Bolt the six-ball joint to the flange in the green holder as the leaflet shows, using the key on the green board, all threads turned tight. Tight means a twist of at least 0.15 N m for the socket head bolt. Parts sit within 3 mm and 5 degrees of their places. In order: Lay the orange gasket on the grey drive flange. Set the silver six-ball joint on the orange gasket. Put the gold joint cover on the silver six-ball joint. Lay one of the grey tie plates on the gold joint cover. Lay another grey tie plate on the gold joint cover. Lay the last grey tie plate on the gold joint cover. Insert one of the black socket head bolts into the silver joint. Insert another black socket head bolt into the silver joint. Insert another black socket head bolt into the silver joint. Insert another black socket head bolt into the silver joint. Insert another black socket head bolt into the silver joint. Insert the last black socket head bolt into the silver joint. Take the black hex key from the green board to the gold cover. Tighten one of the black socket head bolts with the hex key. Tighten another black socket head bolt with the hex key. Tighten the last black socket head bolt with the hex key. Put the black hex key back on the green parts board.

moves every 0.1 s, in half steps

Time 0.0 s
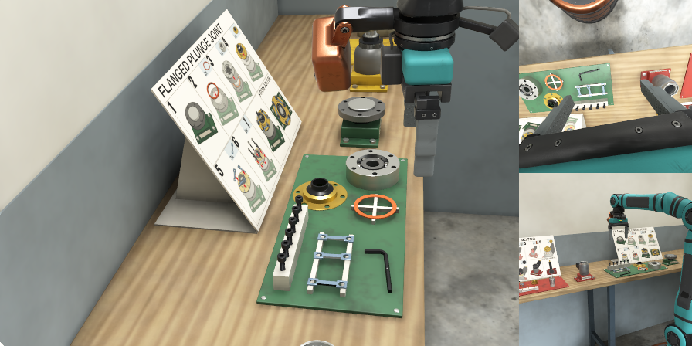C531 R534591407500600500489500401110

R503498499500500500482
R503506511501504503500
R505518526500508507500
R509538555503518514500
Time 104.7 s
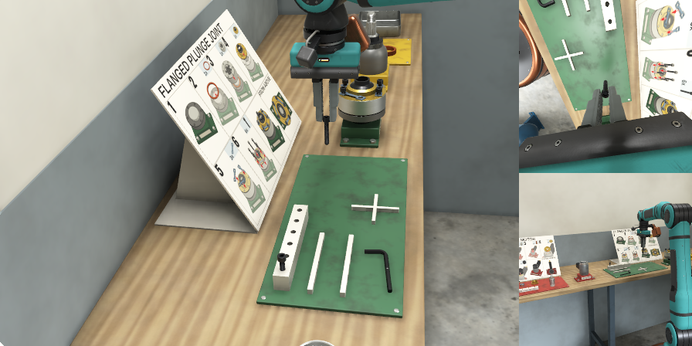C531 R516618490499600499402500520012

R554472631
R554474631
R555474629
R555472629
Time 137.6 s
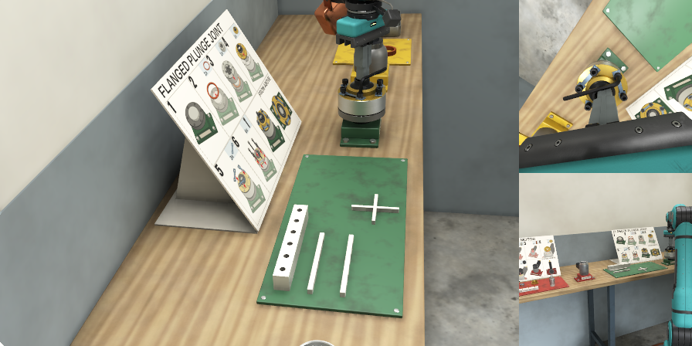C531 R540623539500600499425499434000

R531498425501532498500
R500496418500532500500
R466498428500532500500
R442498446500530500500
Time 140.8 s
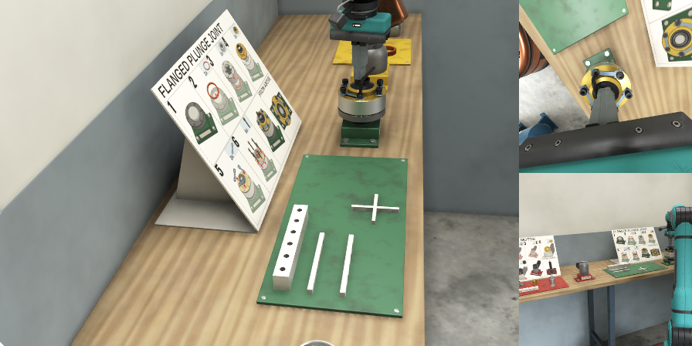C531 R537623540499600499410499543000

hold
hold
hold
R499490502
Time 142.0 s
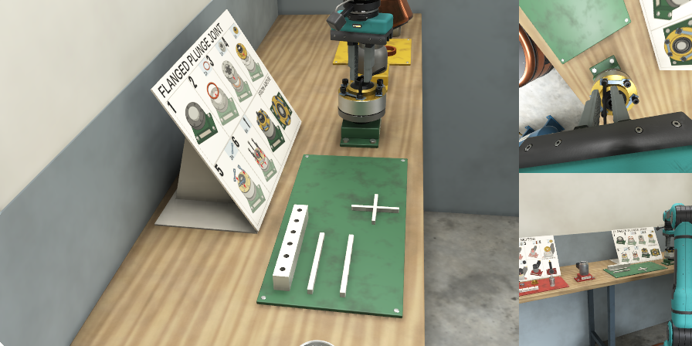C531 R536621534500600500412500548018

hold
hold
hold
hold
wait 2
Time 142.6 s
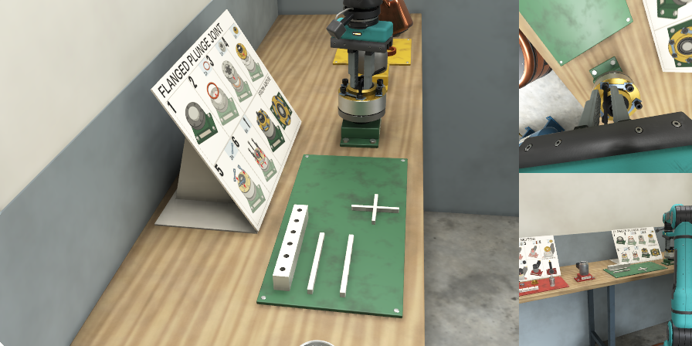C531 R536625533500600500412500548018

R501498498500512500500
R502498497500524500500
R502498497500534500500
R504496498500536500500
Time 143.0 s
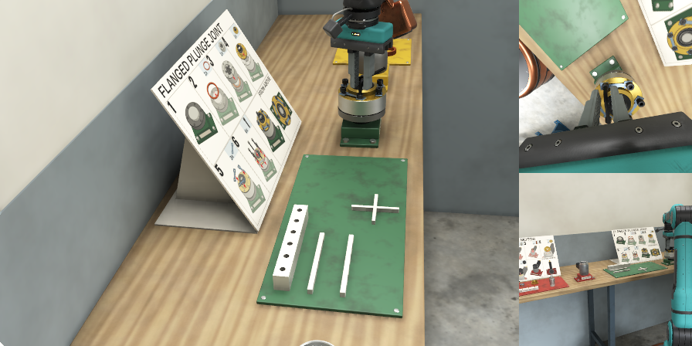C531 R536625533500600500419500558018

R504496498500526500500
hold
hold
R501496498500502500482
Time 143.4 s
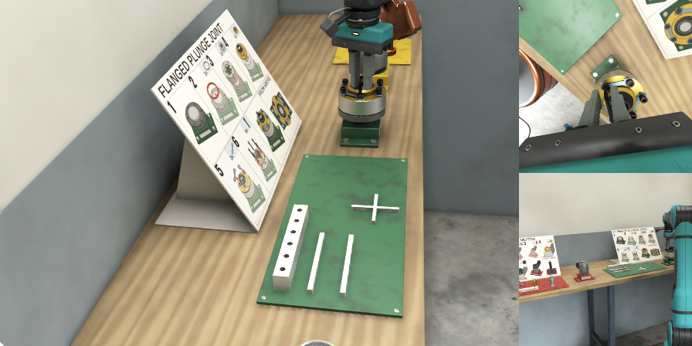C531 R537625533500600500424500565018

hold
hold
hold
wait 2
R502486497
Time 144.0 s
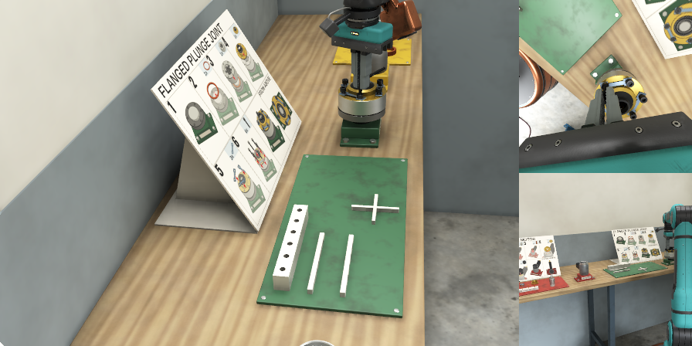C531 R537625533500600500425500566005

R503474499500502500500
R503462507500514500500
R506460518500532500500
R510468534501558498500
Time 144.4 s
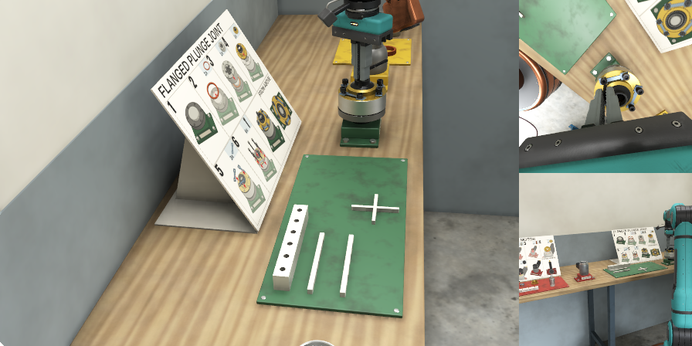C531 R537620535500600500431500573005

R515476549501580498500
R518484560501596498500
R517490564501602498500
R518494563501600498500
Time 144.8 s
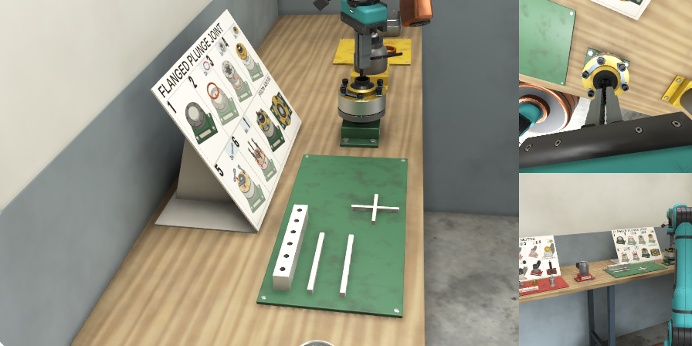C531 R539618543501600500469500595005

R519496558502594497500
R514496546501576498500
R512498535501558498500
R506496520500534500500
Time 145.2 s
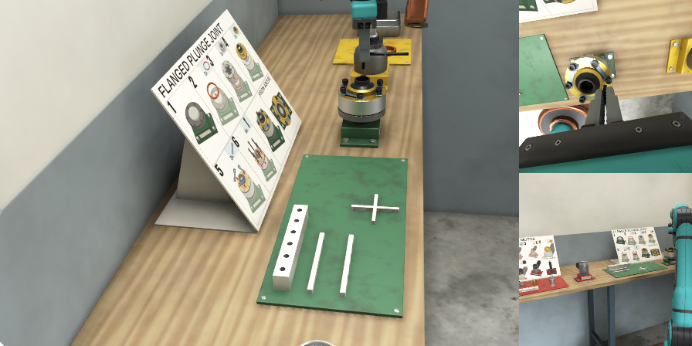C531 R541618552502600500517500599005

hold
hold
hold
hold
R503510499500502500500
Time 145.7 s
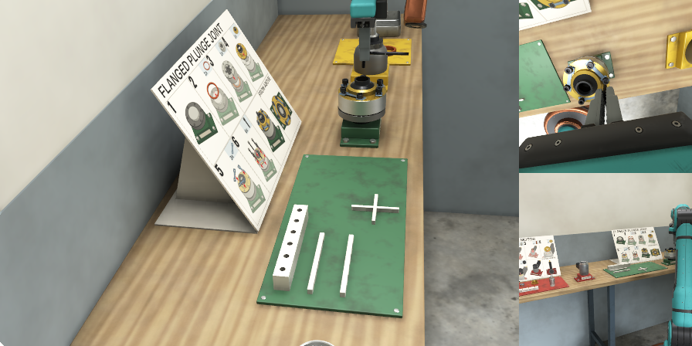C531 R541618553502600499521500598005

R503520499
R503526499
R504522498
R501514498
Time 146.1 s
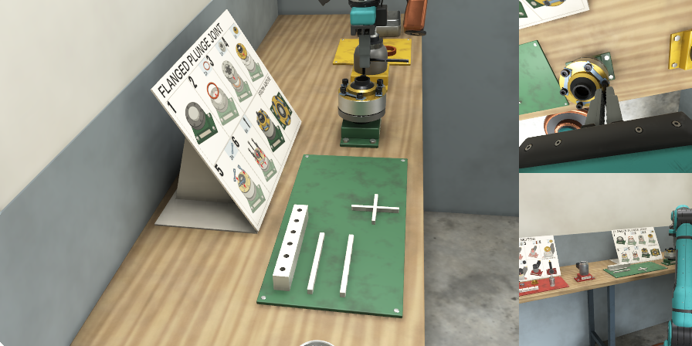C531 R541622553502600499522500597005

hold
R499502497
R500500496
R502500497
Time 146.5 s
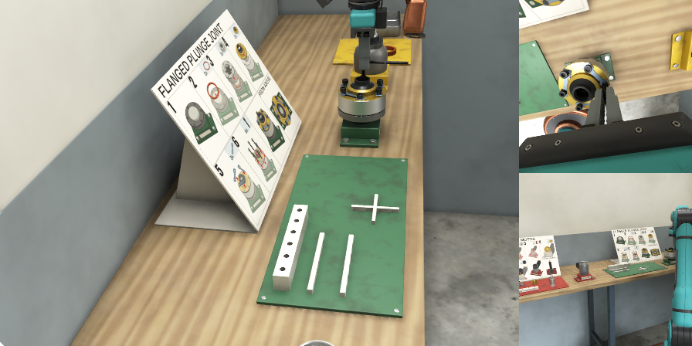C531 R541623553502600499522500597005

hold
R503500499
hold
hold
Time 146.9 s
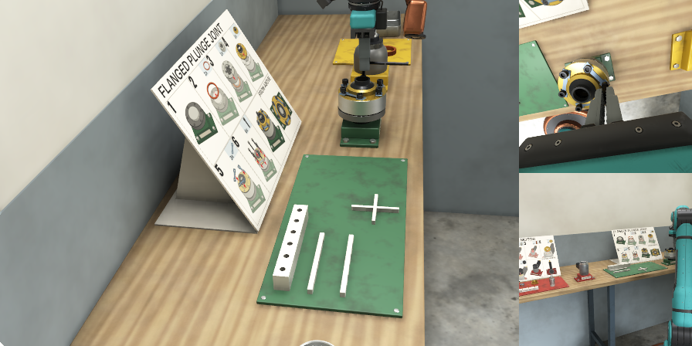C531 R541623553502600499522500598005

hold
hold
R501498498
R502500497500500500510
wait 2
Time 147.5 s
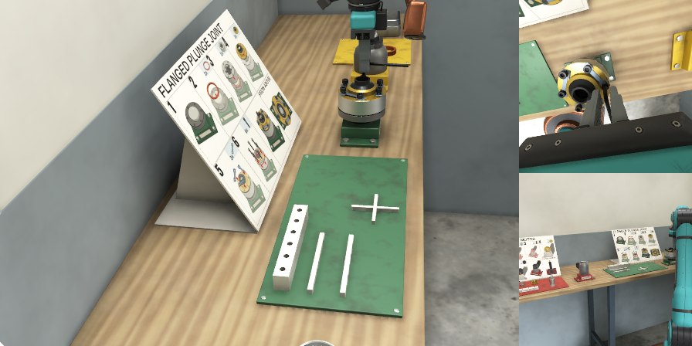C531 R541624553502600499522501597015

hold
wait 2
R482494503501500503500
R464492509502500504500
R457494516
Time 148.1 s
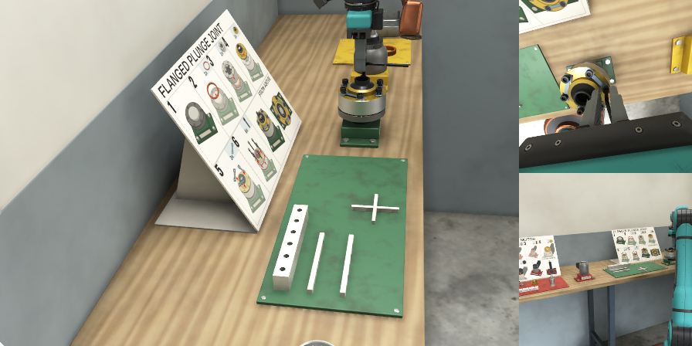C531 R538623554501600499522500598015

R465494523
R491496534501496503500
R515496542501490503485
R545496534502486501500
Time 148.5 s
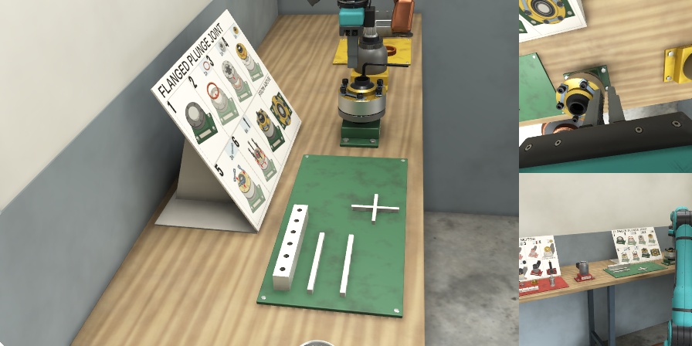C531 R536623559500600500519500598000

R565496516500484500500
R574496486500484500500
R570496458500484500500
R545496434500484500500
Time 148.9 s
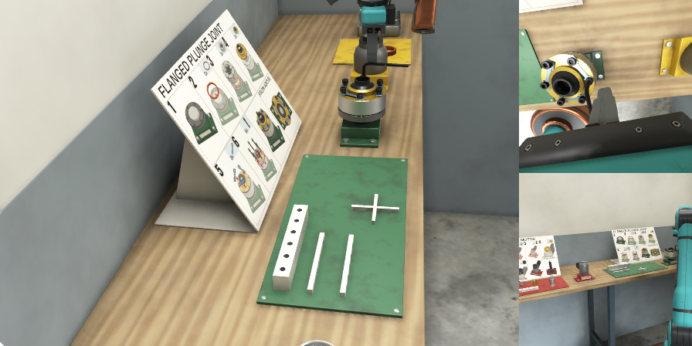C531 R547623558500600500511500599000

R515496420500484500500
R481498423500484500500
R452496436500484500500
R433498464500484500500
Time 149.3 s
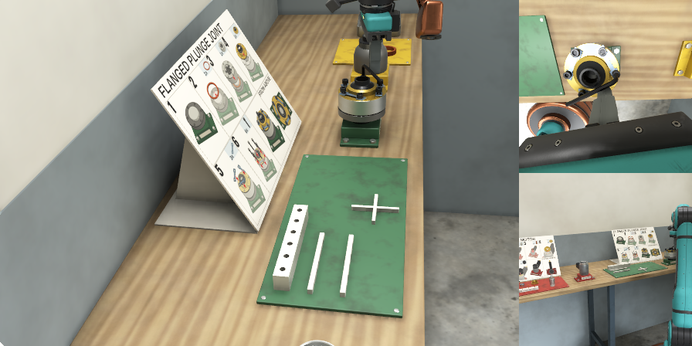C531 R545623547500600500503500600000

R423496493500482500500
R430498527500482500500
R446498554500484500500
R478498571500484500500
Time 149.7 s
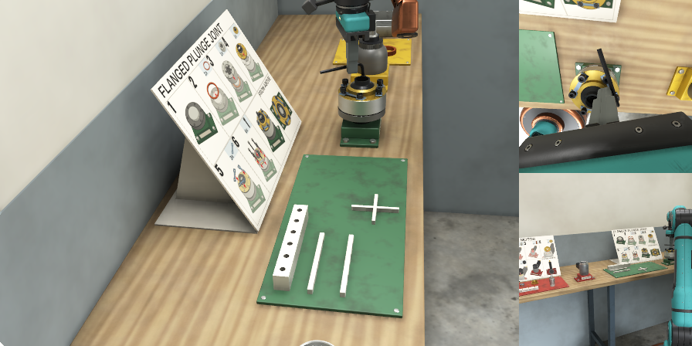C531 R533623551500600500492500600000

R508496575500484500500
R541496564502484501500
R565496544502484501500
R579496513502484501500
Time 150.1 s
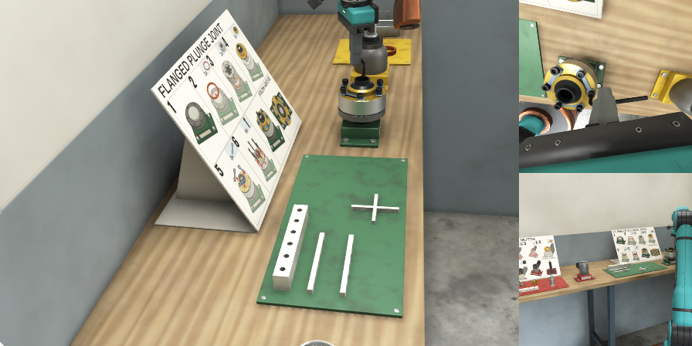C531 R539623561500600500483500599000

R580496480500484500500
R563496449500484500500
R541496429500484500500
R505496421500484500500
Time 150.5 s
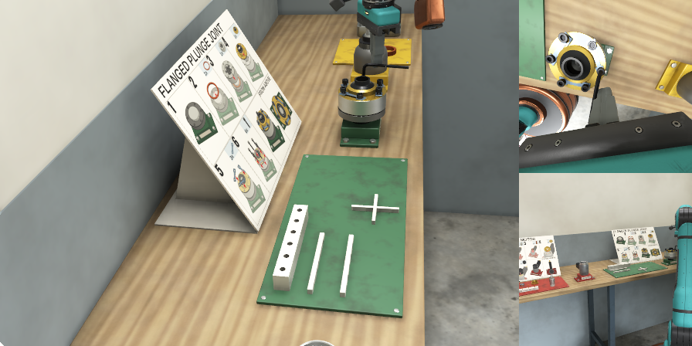C531 R548623554500600500475500597000

R476496424500484500500
R445498444500484500500
R427498470500484500500
R422498504500482500500
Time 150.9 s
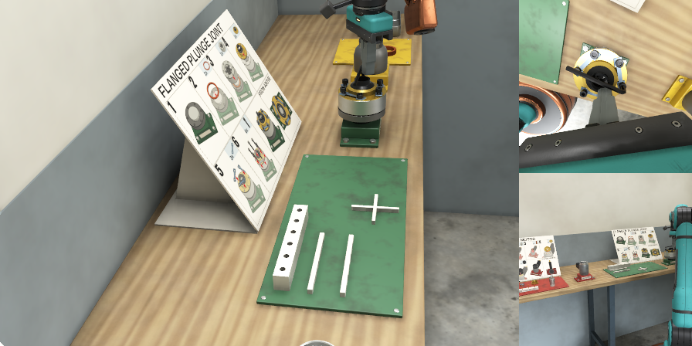C531 R540623546500600500466500594000

R432498536500482500500
R457498560500482500500
R486496573500484500500
R519496572502484501500
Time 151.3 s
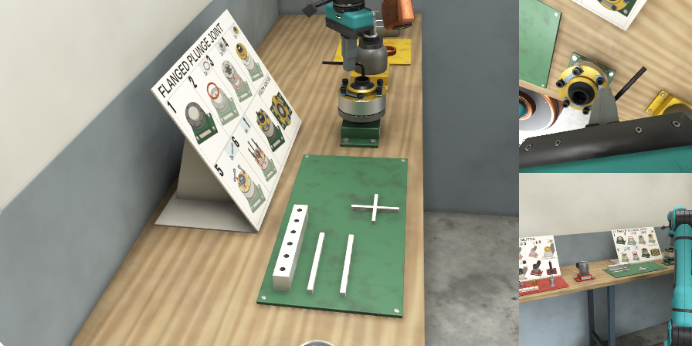C531 R533623555501600500457500590000

R547496561502484501500
R571496534502484501500
R581496505500484500500
R574496470500484500500
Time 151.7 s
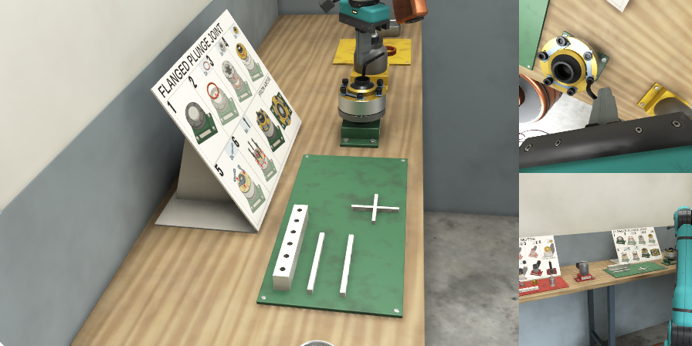C531 R543623560500600500449500586000

R559496445500484500500
R528498426500484500500
R498498419500484500500
R464496429500484500500
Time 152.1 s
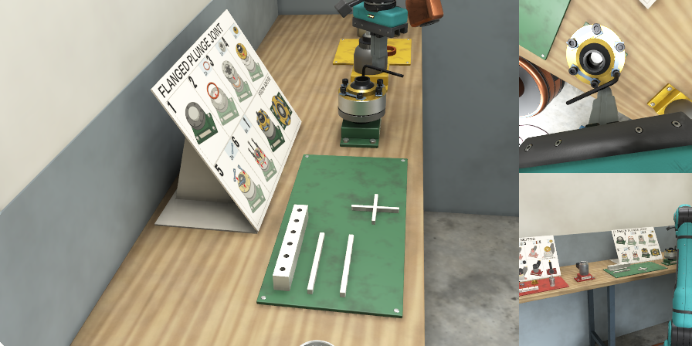C531 R547623550500600500442500581000

R439498449500484500500
R427496482500484500500
R424498513500484500500
R439498543500484500500
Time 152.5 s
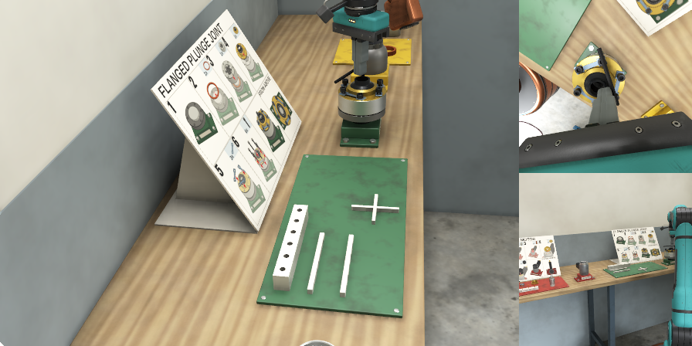C531 R536623547500600500435500576000

R461498565500484500500
R495496574499484502500
R525496574499484502500
R557496553500484500500
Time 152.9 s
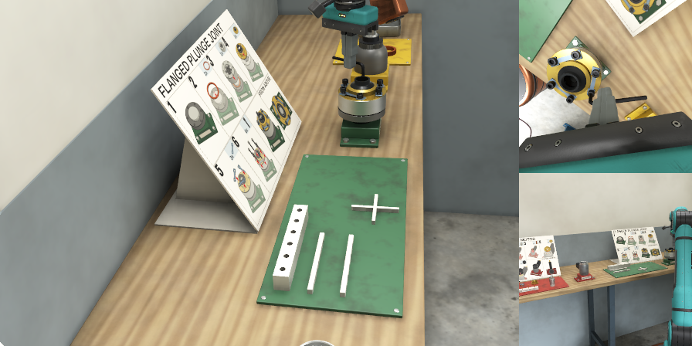C531 R535623558500600499428501570000

R576496529502484501500
R580496492502484501500
R574496463502484501500
R550496437500482500500
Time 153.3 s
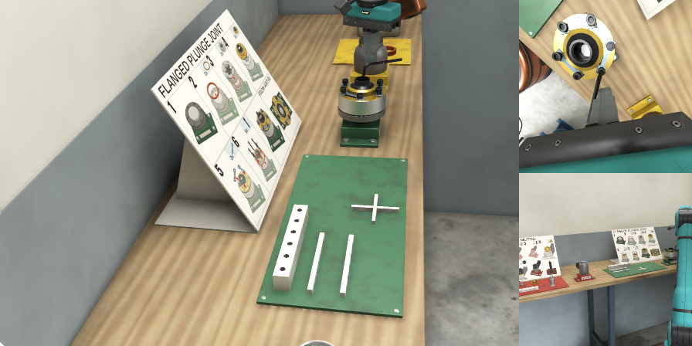C531 R545623559500600500423500564000

R522496422501482498500
R487498422500484500500
R457496432500484500500
R433498460500484500500
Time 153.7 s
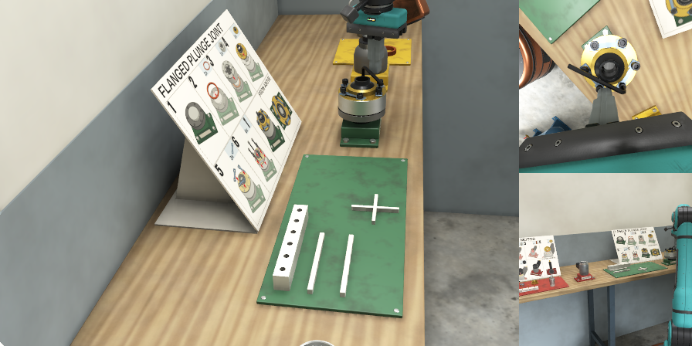C531 R545623547500600500417500556000

R423496488500484500500
R427498524500484500500
R444498550500484500500
R472498570500484500500
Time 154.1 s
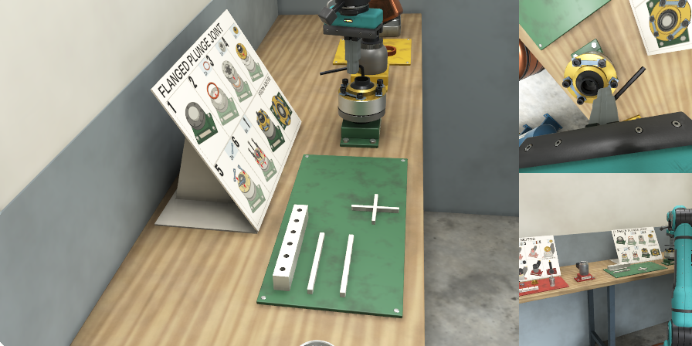C531 R534623550501600500412500548000

R501498575499484502500
R526496565
R541496548
R547496531502498501500
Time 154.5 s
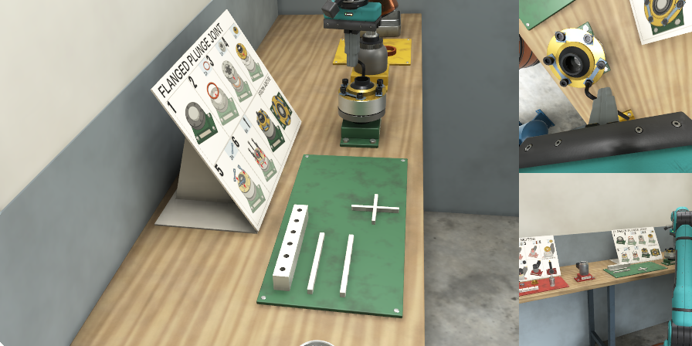C531 R536623560500600499409500542000

R546496516
R546496509
R542496504
R533496504
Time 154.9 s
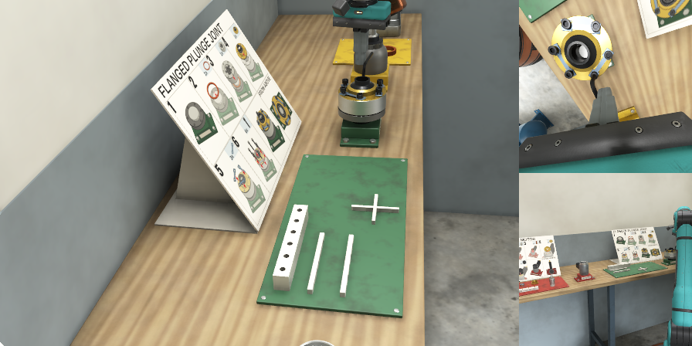C531 R540623560498600499409499542000

hold
R520496502
hold
hold
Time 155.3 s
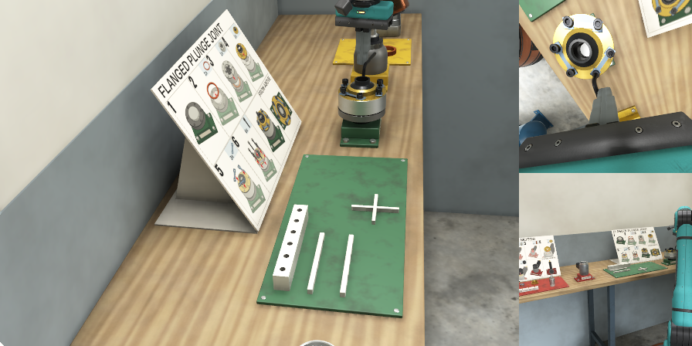C531 R541623560497600499409498542000

hold
R503490507
R492482505
R492474493
R495470474503498495500
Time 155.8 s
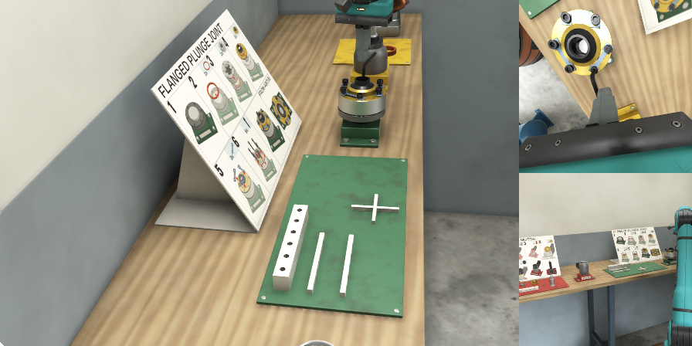C531 R542621562498600499410499543000

R499482455
R505496449501496498518
R507520462
R506536478
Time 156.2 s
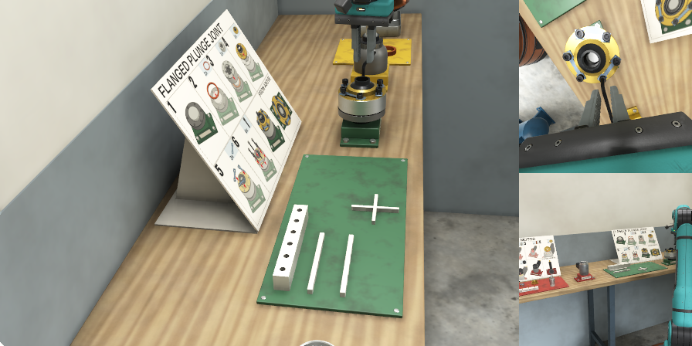C531 R541620555500600500409500541018

R503532490
hold
hold
hold
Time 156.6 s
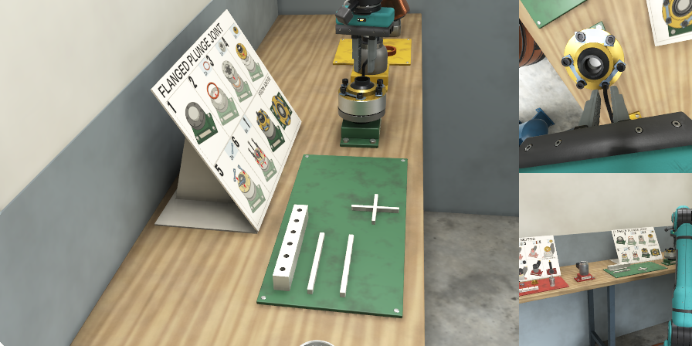C531 R541625554500600500409500541018

R501498498
hold
hold
hold
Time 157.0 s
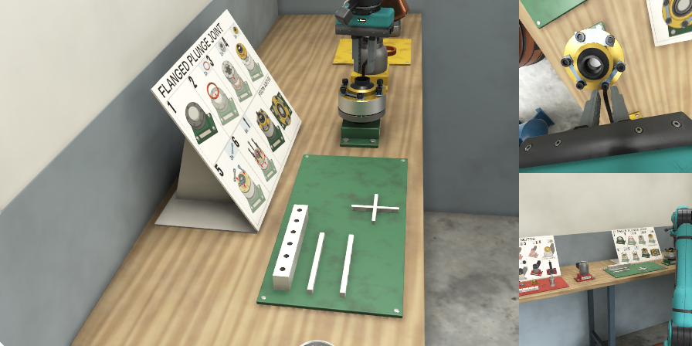C531 R541625554500600500409500541018

R501496498500494500500
R501496498500490500482
R501496498500488500500
hold
